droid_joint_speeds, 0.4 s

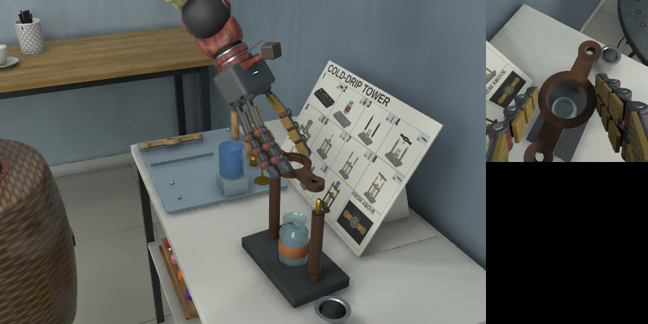R joints 16 2 37 106 -75 28 -64, 541 -273 247, 26 -55 -80, -91 -42 0, 69. Torso joints 247. Base. Camera 83 -908 664, 44 76 -48, 86 -51 -2

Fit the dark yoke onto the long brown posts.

[-0.01, 0.07, 0.14, -0.13, -0.17, -0.01, 0.23, 0.55, 0.000, 0.000, 0.000, 0.000]
